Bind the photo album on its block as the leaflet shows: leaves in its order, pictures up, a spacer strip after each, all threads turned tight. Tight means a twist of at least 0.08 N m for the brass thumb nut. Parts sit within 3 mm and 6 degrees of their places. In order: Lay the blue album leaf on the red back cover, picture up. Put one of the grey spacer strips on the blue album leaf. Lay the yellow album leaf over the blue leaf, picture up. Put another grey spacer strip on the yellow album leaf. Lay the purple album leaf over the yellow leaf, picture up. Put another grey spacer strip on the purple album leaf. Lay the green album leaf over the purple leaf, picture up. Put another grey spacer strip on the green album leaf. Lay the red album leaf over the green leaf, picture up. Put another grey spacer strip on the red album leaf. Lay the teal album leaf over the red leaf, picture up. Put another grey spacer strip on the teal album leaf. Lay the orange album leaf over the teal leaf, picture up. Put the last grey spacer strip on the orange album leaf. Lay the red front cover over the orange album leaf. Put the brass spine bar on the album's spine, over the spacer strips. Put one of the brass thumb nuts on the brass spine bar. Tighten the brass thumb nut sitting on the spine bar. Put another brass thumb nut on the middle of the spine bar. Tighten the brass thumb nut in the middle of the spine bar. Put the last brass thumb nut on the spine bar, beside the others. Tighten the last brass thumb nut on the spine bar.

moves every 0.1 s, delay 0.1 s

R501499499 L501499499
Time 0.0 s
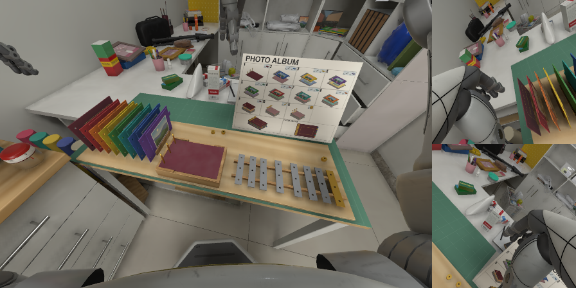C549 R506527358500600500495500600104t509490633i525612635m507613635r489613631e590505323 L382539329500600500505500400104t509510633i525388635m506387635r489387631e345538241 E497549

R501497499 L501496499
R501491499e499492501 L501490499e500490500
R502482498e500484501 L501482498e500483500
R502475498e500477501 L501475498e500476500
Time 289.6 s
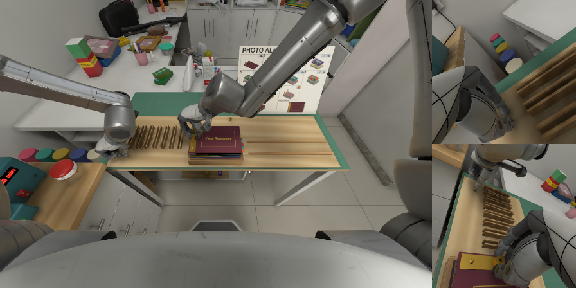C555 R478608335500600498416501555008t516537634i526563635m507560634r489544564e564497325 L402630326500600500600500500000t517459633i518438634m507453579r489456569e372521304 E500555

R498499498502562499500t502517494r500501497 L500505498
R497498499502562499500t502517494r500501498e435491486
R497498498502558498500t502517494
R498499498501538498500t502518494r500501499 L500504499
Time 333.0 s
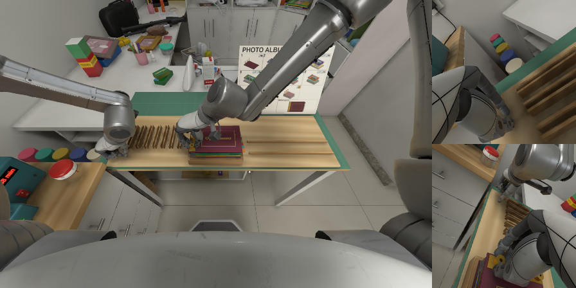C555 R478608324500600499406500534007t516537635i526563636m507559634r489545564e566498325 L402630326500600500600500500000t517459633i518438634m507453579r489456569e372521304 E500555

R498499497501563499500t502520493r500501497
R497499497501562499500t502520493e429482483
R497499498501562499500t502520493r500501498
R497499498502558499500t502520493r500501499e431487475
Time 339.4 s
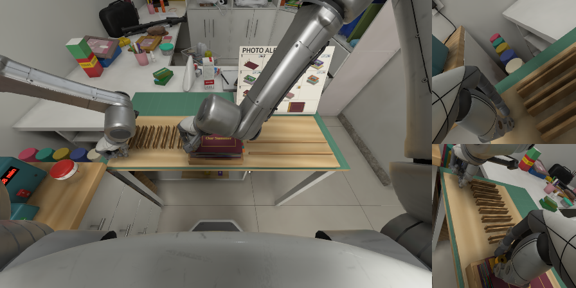C555 R478608324499600498439501579008t516538634i526562635m506561634r489545563e552494323 L403630326500600500600500500000t517459633i518438634m507453579r489456569e372521304 E500555

R499499499502559499500t501516495r500501498e433488474
R500499498502538498500t500516495r500501499 L500504499
R500498498501516498500t500516495
Rt500515494
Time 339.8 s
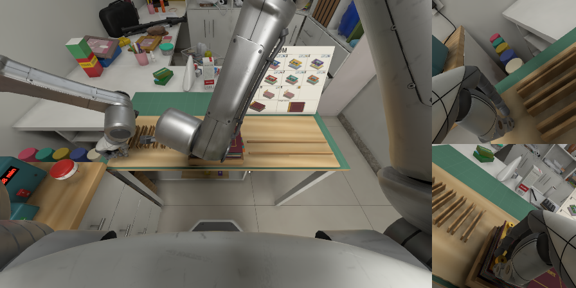C555 R478608324499600499509501600008t517538634i526562635m506562635r489546560e529488315 L403630327500600500600500500000t517459633i518438634m507453579r489456569e373521305 E500555

Rt500512496i498494498m501495498
Rt499509496i499495498m501496498
Rt499509497
Rt499510497
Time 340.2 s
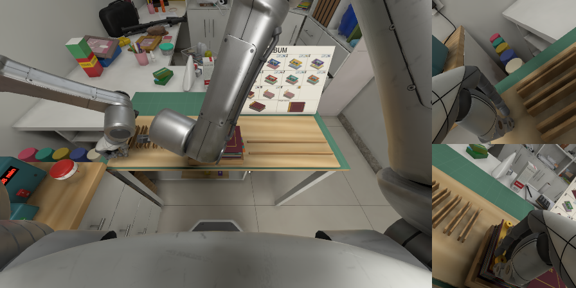C555 R478608323500600500512500599009t516538634i526563635m507562635r489546560e527488314 L403630327500600500600500500000t517459633i518438634m507453579r489456569e373521304 E500555

R500498500t499510497
Rt499510497
Rt499510497
Rt499510497
Rt499511496
Rt500506498i499497499m500498499
R500498499500498500500t500501500i500501500m500500501
R500498499500496500500t500499500m500501500
R500498499500494501500i500501500
R500499500500485501500t500499500i500501500m500501499
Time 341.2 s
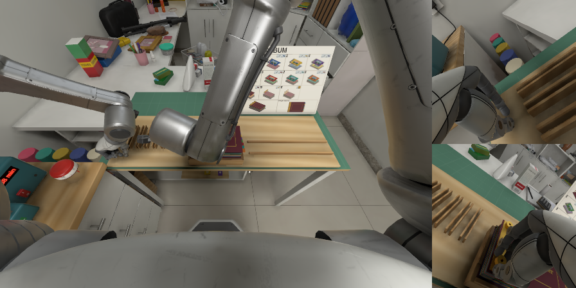C555 R478608323500600500509500600011t516536634i526564635m507563636r489546560e528488314 L403630327500600500600500500000t517459633i518438634m507453579r489456569e373521304 E500555

R501500500500472500500t500499500m500501499e528505513
R501500500500458500500t500497500i500503500m500503499
R501499500500446501500i500502500e561514521
R502500500500440501500t500498500
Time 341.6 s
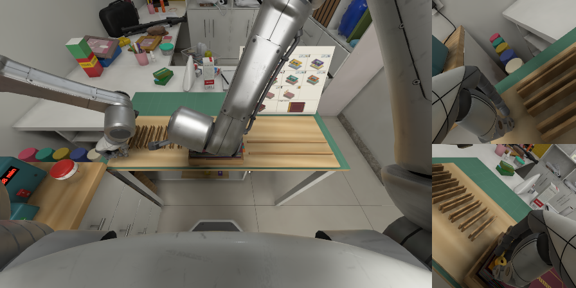C555 R477608324501600500473500596015t516534634i526565635m507565635r489546560e538490318 L403630327500600500600500500000t517459633i518438634m507453579r489456569e373521304 E500555

R503500500500438501500
R503500500499437501500m500501501r500499502e557521511
R502500500499437501500i500501500r500499506
R502500501499437500500
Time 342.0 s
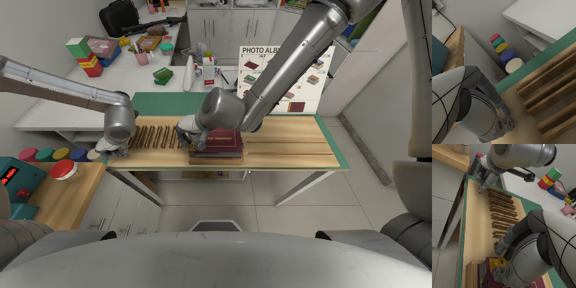C555 R477607323500600501409500542018t516533634i526567635m507567635r489546560e562496324 L403630326500600500600500500000t517459633i518438634m507453579r489456569e372521304 E500555

R502500501499437500500r500499506
R501499501498437500500i500501500r500499505 L500505499
R500499501498438500500r500498505
R499499501499438499500m500501500
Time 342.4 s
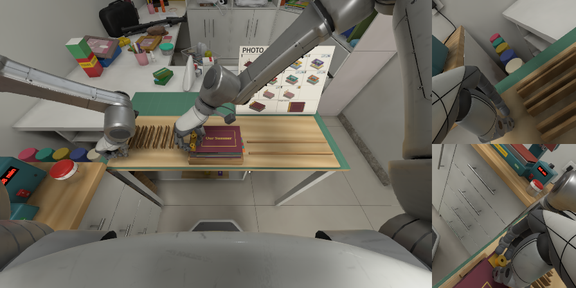C555 R478608324500600502411501455019t516533634i526568635m507568635r489545568e566504328 L403630326500600500600500500000t517459633i518438634m507453579r489456569e372521304 E500555

R499500500499438499500 L500504499
R499499500499437499500
R499499499499437499500
R499499499500451498500
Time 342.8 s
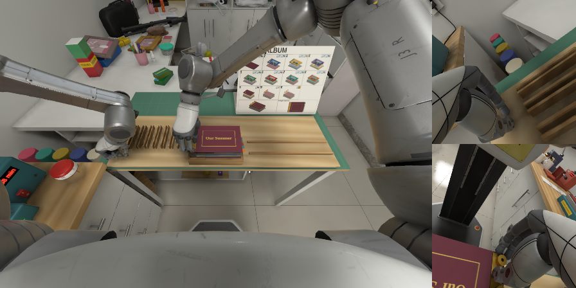C555 R478608324499600501478500402020t516533634i526568635m507569635r489543571e550512332 L403630326500600500600500500000t517459633i518438634m507453579r489456569e373521304 E500555

R498499499500474498500
hold
hold
hold
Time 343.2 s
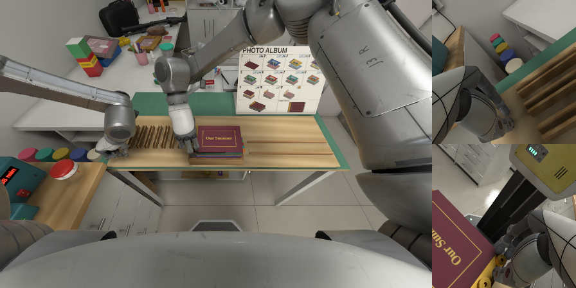C555 R478607324500600500523500403020t516533634i526568635m507569635r489543571e539515331 L403630326500600500600500500000t517459633i518438634m507453579r489456569e373521304 E500555

R500500498
Rt500501500i500499500m500498500
R501500499500501500500t501504500i500496500m500495500
R501500499500503500500m500495500
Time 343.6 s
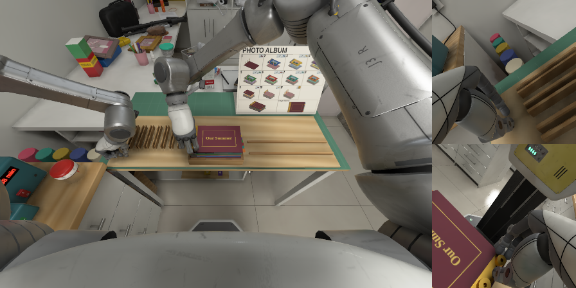C555 R478608324500600500523500403020t516533634i526568635m507569635r489543571e538515331 L403630326500600500600500500000t517459633i518438634m507453579r489456569e373521304 E500555

R501500499500505500500t501504500i500496500m500495500e502499500
R500500499500509500500t501503500i500496500m500499499
R500500500500522500500t500499500i500496500
R501500500500536500500t500501500i499500500m500498499
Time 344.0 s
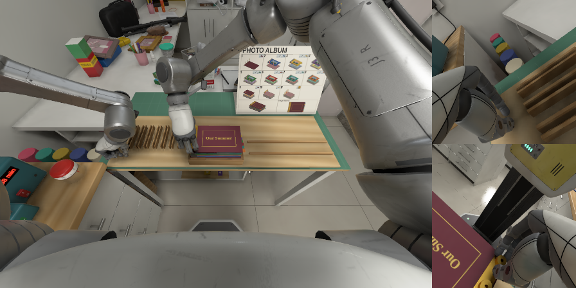C555 R478608324500600500516500401012t516536634i526564635m507564636r489543571e540514331 L403630326500600500600500500000t517459633i518438634m507453579r489456569e373521304 E500555

R502499499500549501500t501507498i498498499m500495499r500500499
R502499499500557501500t501514496i498495498m499492498r500500497e550488499
R501499499500561501500t502517494i498492497m499492497
R501499499500563501500t501516495i499492497r500500497
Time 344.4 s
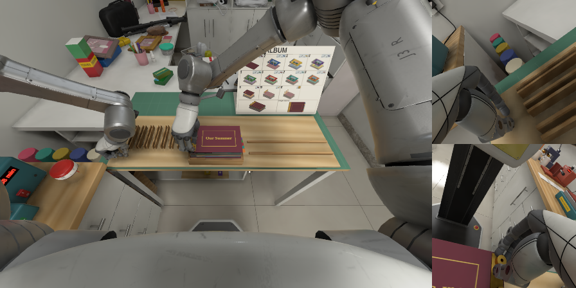C555 R478608324501600500454501411010t516537634i525563635m507563635r489543570e555511331 L403630326500600500600500500000t517459633i518438634m507453579r489456569e372521304 E500555

R501499499501563502500t501516495i499492497m500493497r500500497
R501499498501563501500t501516495r500500497
R500498498500563501500t501516495r500501497
R500498498500563501500t501516495r500501497 L500505499
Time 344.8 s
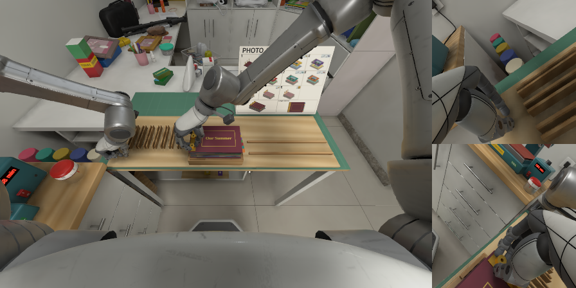C555 R478608324501600500402501480008t516538634i526562635m507562635r489543566e567502327 L402630326500600500600500500000t517459633i518438634m507453579r489456569e372521304 E500555

R500499498501562501500t501516494i498494498r500501497
R500499498501562500500t501517494r500501497e454483491
R499499498501563499500t501516494
R499499498502563499500t501516495i499493498r500501498e428481481
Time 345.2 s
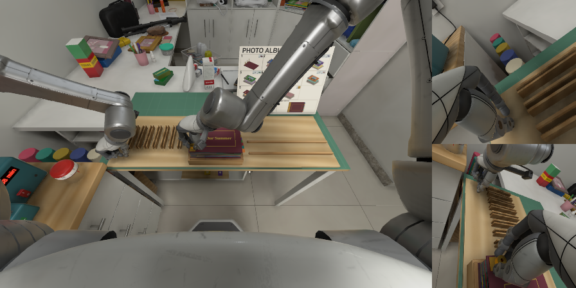C555 R478608324499600498422501563008t516538634i525563635m507562635r489545562e558495324 L402630326500600500600500500000t517459633i518438634m507453579r489456569e372521304 E500555

R499499499502562499500t501516495r500502499
R499499499502558498500t500516495e432487473 L500504499
R499499498501538498500t500516495
Rt500516494
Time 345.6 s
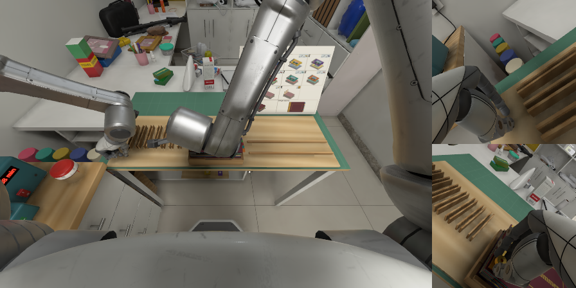C555 R478608324499600499498501600008t516537634i526562635m507561635r489547560e532489316 L403630327500600500600500500000t517459633i518438634m507453579r489456569e373521304 E500555

Rt500516494m499492496
R500499499501500500500t500515494 L501505499
Rt499510497i499495499m500495498
R500499499500500500500t499510497i499495498 L500504499
